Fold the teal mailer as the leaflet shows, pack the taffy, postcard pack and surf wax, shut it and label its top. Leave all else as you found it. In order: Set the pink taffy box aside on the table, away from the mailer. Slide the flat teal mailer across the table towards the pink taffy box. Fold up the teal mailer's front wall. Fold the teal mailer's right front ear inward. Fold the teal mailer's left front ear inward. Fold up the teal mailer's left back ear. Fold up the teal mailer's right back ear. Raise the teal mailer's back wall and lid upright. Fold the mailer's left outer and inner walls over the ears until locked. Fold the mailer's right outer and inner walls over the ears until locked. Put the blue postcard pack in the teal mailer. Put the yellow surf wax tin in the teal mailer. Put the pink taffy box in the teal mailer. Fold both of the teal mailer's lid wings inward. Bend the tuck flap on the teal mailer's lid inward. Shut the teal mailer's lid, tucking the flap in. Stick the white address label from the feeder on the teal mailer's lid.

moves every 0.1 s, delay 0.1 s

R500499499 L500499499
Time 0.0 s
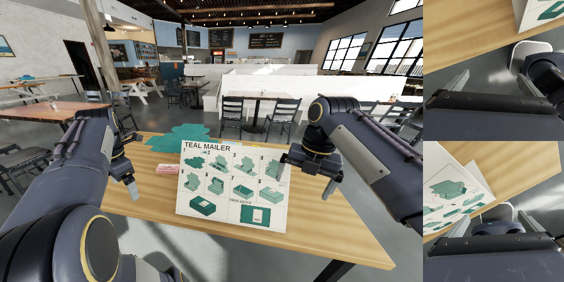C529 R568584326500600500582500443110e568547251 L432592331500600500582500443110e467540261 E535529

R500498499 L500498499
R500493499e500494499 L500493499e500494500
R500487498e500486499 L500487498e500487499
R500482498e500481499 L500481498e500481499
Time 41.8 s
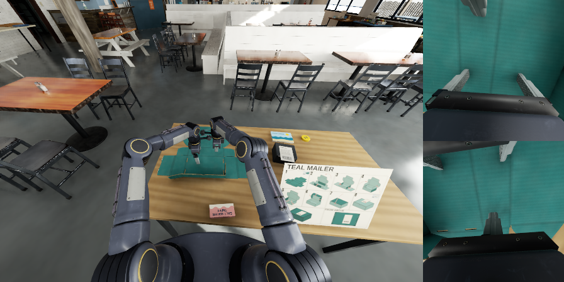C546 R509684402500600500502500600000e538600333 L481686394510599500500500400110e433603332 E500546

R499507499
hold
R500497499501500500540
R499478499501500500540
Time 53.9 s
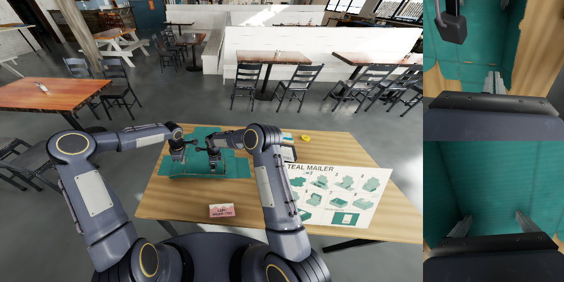C546 R504686374500600500502500600100e540577326 L461661358504600501497501400000e408572307 E500546

L481514459500500502500e486488477
L482529468500500502500
L486540481499500502500
L489545491499500502500
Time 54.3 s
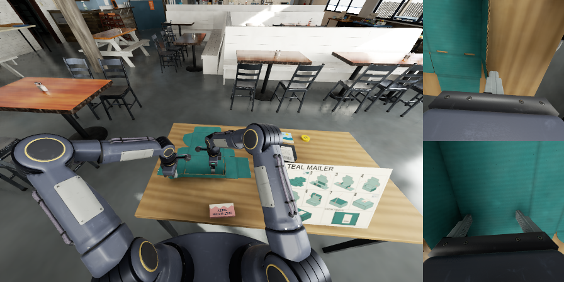C546 R504686374500600500502500600100e540577326 L453672345501600501498501400000e403571302 E500546

L494532497
hold
hold
hold
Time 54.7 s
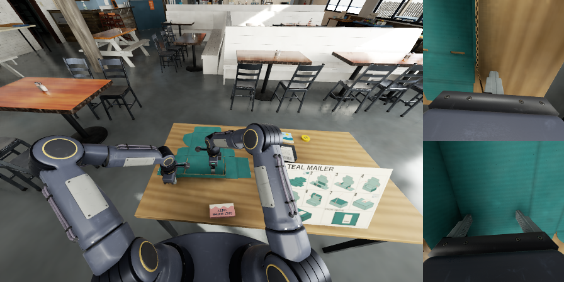C546 R504686374500600500502500600100e540577326 L451680344500600500497500400000e403574305 E500546

L492498511
L485497522
L489493528e497509504
L497489531e502510509
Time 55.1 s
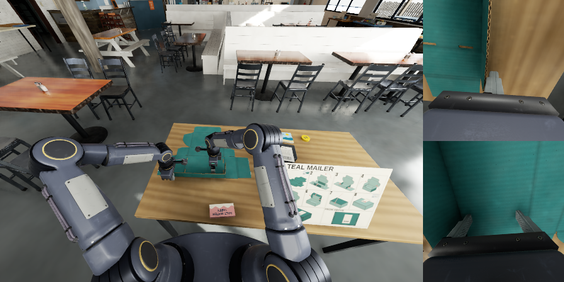C546 R504686374500600500502500600100e540577326 L447678354500600500497500400000e402577306 E500546

L507489531
L517490529
L526494524
L531498518
